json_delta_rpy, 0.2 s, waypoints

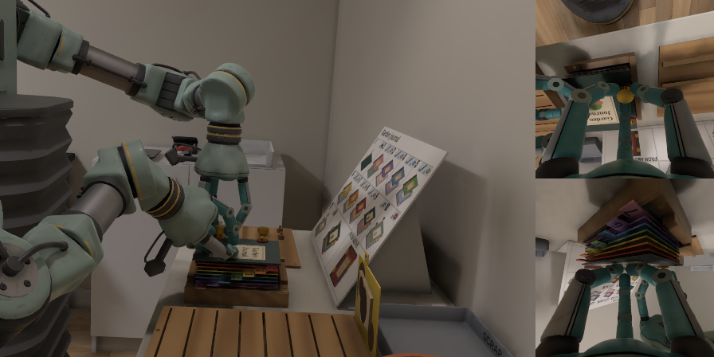R 468 -4 889, 62 53 -58, -35 85 40, 5, tips 0 -11 146, 9 5 146, -9 5 146. L 452 82 896, -2 -2 -100, -27 96 -1, 20, tips 0 18 146, 14 -9 146, -17 -9 146. Base. Camera 414 -905 1168, 12 98 -18, 99 -11 6

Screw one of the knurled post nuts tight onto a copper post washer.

{"right": {"position": {"x": 0.2, "y": 0.1, "z": -2.4}, "rotation": {"roll": -0.1, "pitch": 0.3, "yaw": 0.0}, "grip": 0.06, "thumb": {"thumb_x": 0.0, "thumb_y": -4.8, "thumb_z": 2.0}, "index": {"index_x": 0.4, "index_y": 0.0, "index_z": 0.1}, "middle": {"middle_x": -0.3, "middle_y": 0.3, "middle_z": 0.2}}, "left": {"position": {"x": 0.2, "y": 0.2, "z": -1.2}, "rotation": {"roll": 0.0, "pitch": 0.1, "yaw": -34.2}, "grip": 0.03, "thumb": {"thumb_x": 0.0, "thumb_y": -12.1, "thumb_z": -5.6}, "index": {"index_x": -13.8, "index_y": 9.1, "index_z": -8.5}, "middle": {"middle_x": 15.8, "middle_y": 8.3, "middle_z": -8.6}}, "base": {"forward": -0.2, "left": -0.1, "turn_left": 0.0}}
